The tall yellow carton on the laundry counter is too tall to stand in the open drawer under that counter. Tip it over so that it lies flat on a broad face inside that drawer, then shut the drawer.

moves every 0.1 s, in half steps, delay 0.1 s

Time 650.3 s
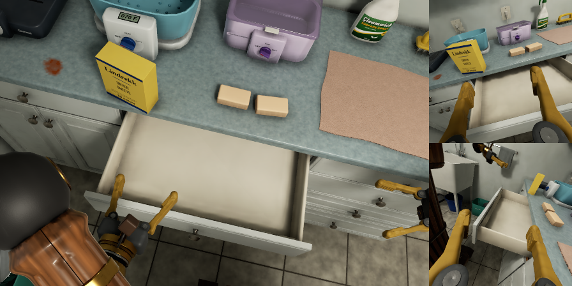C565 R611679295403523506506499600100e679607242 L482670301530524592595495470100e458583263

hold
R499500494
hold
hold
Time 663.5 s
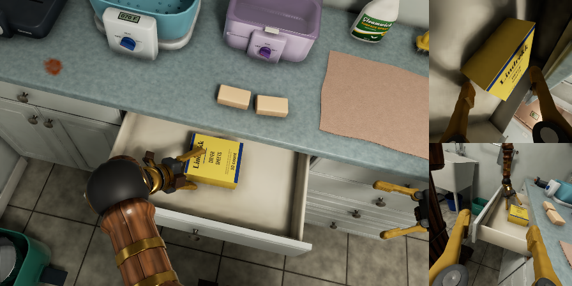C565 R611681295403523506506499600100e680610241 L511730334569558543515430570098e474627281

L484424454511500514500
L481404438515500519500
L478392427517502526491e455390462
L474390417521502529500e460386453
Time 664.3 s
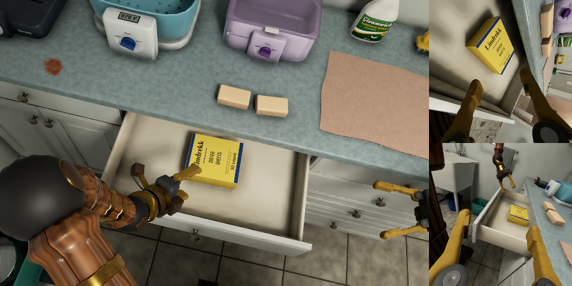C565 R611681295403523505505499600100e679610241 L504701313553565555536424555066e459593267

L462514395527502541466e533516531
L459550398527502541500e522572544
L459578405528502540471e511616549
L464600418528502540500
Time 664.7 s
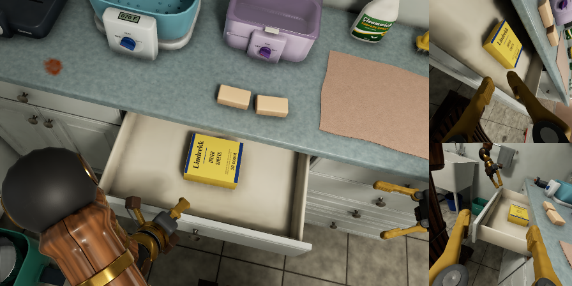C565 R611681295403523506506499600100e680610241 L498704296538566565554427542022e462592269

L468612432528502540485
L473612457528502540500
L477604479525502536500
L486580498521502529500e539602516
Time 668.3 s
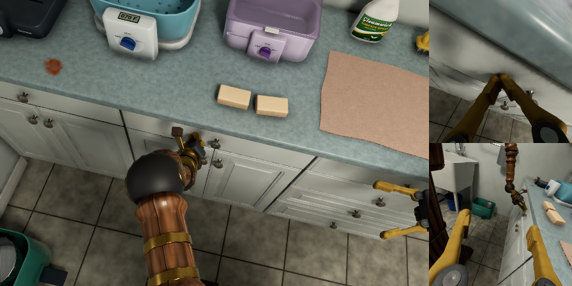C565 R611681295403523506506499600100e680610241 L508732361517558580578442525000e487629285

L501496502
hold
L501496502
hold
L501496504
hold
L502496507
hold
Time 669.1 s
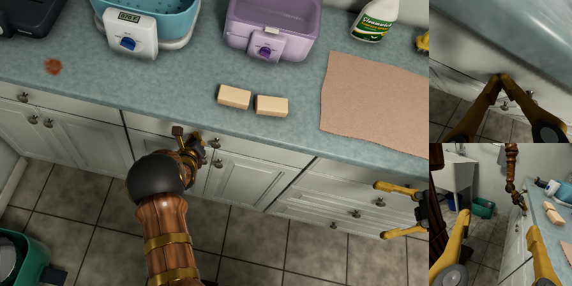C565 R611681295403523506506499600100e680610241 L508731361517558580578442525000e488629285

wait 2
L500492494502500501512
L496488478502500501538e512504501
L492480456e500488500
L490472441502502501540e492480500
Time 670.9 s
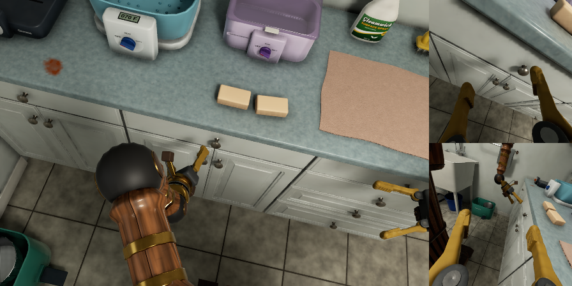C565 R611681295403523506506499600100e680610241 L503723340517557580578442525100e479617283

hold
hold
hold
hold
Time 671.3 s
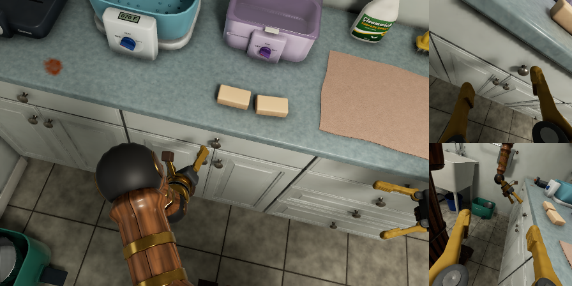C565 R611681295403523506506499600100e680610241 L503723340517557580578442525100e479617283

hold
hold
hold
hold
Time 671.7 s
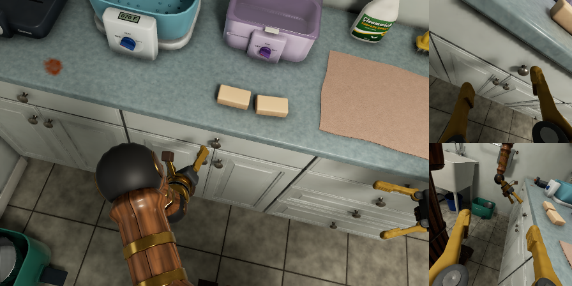C565 R611681295403523506506499600100e680610241 L503723340517557580578442525100e479617283

hold
hold
hold
hold
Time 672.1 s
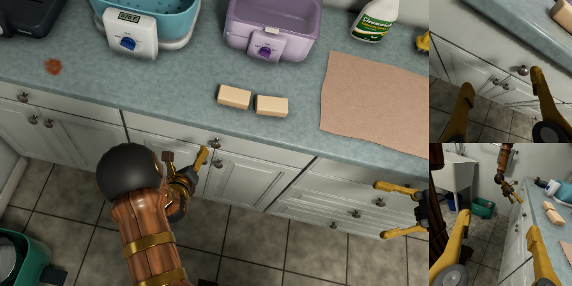C565 R611681295403523506506499600100e680610241 L503723340517557580578442525100e479617283

done
